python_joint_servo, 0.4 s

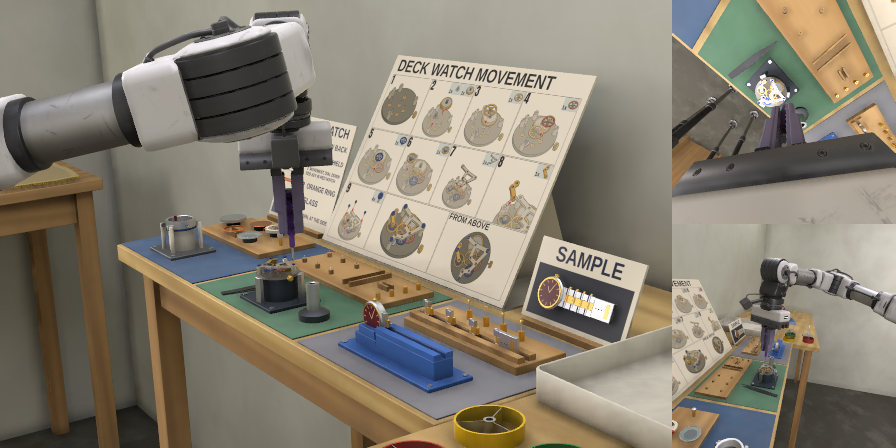R joints 34 101 -86 110 -78 90 1, 670 171 945, 0 0 -100, 97 -25 0, 8. Torso joints 610. Base. Camera 369 -1132 1281, 26 93 -25, 96 -28 -5
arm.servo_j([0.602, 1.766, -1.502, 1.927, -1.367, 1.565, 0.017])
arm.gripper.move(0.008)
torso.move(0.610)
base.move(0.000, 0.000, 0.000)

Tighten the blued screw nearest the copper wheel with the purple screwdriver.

arm.servo_j([0.596, 1.762, -1.510, 1.921, -1.367, 1.566, 0.015])
arm.gripper.move(0.000)
